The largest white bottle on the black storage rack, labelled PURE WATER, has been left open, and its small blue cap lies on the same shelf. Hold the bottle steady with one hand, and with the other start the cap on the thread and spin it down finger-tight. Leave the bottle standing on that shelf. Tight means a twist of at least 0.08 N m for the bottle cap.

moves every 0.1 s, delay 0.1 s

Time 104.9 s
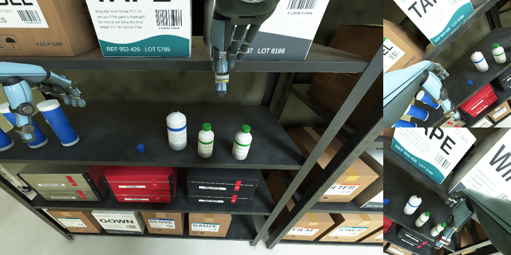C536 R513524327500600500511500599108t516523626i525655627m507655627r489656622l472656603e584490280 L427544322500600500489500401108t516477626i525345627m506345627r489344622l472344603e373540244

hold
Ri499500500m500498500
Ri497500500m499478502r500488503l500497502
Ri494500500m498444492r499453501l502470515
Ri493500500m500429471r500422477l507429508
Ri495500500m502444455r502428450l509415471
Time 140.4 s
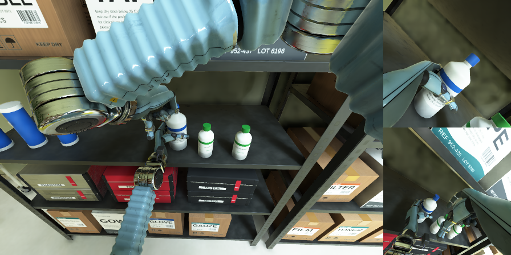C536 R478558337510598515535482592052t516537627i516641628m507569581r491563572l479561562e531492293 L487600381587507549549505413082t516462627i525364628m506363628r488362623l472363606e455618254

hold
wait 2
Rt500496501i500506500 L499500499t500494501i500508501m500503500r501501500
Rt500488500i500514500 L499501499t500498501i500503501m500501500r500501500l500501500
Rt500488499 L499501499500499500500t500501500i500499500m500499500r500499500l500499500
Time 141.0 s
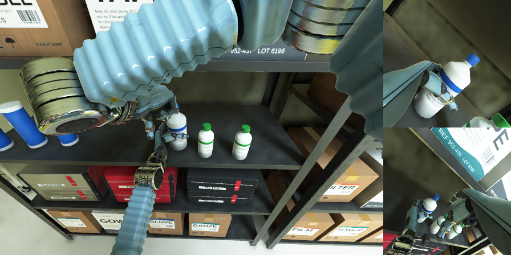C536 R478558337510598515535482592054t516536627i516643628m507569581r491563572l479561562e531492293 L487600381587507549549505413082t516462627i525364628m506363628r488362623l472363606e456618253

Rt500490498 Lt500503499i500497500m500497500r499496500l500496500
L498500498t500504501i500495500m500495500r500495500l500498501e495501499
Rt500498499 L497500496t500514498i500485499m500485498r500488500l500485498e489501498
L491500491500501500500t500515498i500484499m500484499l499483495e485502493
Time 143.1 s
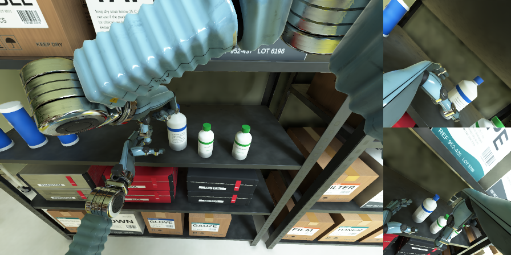C536 R478558337510598515535482592072t516523626i516656627m507569581r491563572l479561562e531493293 L465595360587507549549505413108t516477626i525345628m507345627r489344622l473346605e433618234

hold
hold
hold
hold
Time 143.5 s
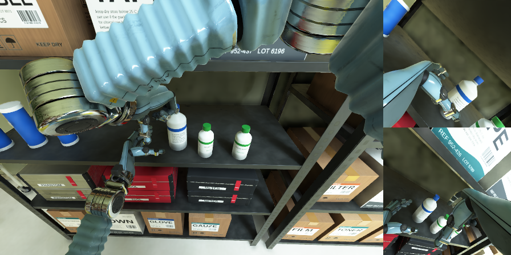C536 R478558337510598515535482592072t516523626i516656627m507569581r491563572l479561562e531493293 L465595359587507549549505413108t516477626i525345628m507345627r489344622l473346605e433618234

hold
hold
hold
hold
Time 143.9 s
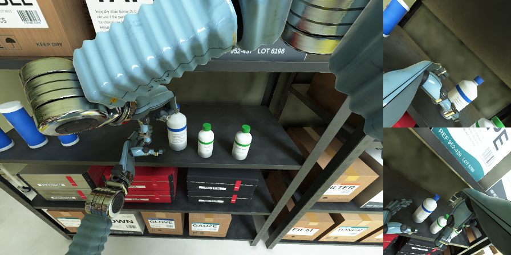C536 R478558337510598515535482592072t516523626i516656627m507569581r491563572l479561562e531493293 L465595359587507549549505413108t516477626i525344628m507345627r489344622l473346605e433618234

done
